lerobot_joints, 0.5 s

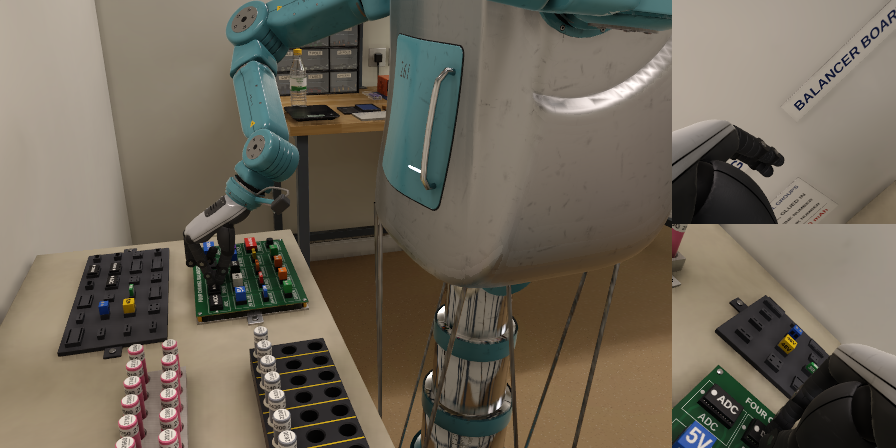R joints 73 40 -124 114 10 -66 112, 387 -173 40, 1 0 -100, 100 -1 1, 0, tips 15 39 125, 17 51 125, 7 44 74. L joints 99 -3 -56 73 48 -109 59, 516 -36 506, 0 0 -100, -100 0 0, 96, tips 15 12 123, 21 -106 124, 4 -106 125. Torso joints 446. Base. Camera 397 654 476, -23 -89 -39, -97 25 0
{"right_j1.pos": 72.8, "right_j2.pos": 39.7, "right_j3.pos": -123.8, "right_j4.pos": 114.5, "right_j5.pos": 9.7, "right_j6.pos": -65.6, "right_j7.pos": 112.1, "right_grip.pos": 0, "right_thumb_x.pos": 15.3, "right_thumb_y.pos": 38.8, "right_thumb_z.pos": 125.3, "right_index_x.pos": 16.8, "right_index_y.pos": 50.6, "right_index_z.pos": 125.4, "right_middle_x.pos": 6.6, "right_middle_y.pos": 43.9, "right_middle_z.pos": 74.3, "left_j1.pos": 99.1, "left_j2.pos": -3.5, "left_j3.pos": -56.0, "left_j4.pos": 72.6, "left_j5.pos": 47.7, "left_j6.pos": -109.3, "left_j7.pos": 59.0, "left_grip.pos": 100, "left_thumb_x.pos": 15.2, "left_thumb_y.pos": 12.0, "left_thumb_z.pos": 123.1, "left_index_x.pos": 21.2, "left_index_y.pos": -105.7, "left_index_z.pos": 124.2, "left_middle_x.pos": 4.1, "left_middle_y.pos": -106.2, "left_middle_z.pos": 125.3, "t1.pos": 445.6, "forward.pos": 0.0, "left.pos": 0.0, "turn_left.pos": 0.0}

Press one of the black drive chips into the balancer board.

{"right_j1.pos": 70.3, "right_j2.pos": 38.9, "right_j3.pos": -123.8, "right_j4.pos": 111.7, "right_j5.pos": 7.9, "right_j6.pos": -64.4, "right_j7.pos": 112.8, "right_grip.pos": 0, "right_thumb_x.pos": 16.0, "right_thumb_y.pos": 48.9, "right_thumb_z.pos": 121.8, "right_index_x.pos": 18.1, "right_index_y.pos": 43.6, "right_index_z.pos": 122.6, "right_middle_x.pos": 6.6, "right_middle_y.pos": 44.0, "right_middle_z.pos": 70.0, "left_j1.pos": 99.2, "left_j2.pos": -3.7, "left_j3.pos": -56.1, "left_j4.pos": 71.8, "left_j5.pos": 47.6, "left_j6.pos": -109.0, "left_j7.pos": 58.6, "left_grip.pos": 100, "left_thumb_x.pos": 15.2, "left_thumb_y.pos": 12.0, "left_thumb_z.pos": 123.1, "left_index_x.pos": 21.2, "left_index_y.pos": -105.7, "left_index_z.pos": 124.2, "left_middle_x.pos": 4.1, "left_middle_y.pos": -106.2, "left_middle_z.pos": 125.3, "t1.pos": 445.0, "forward.pos": 0.0, "left.pos": 0.0, "turn_left.pos": 0.0}
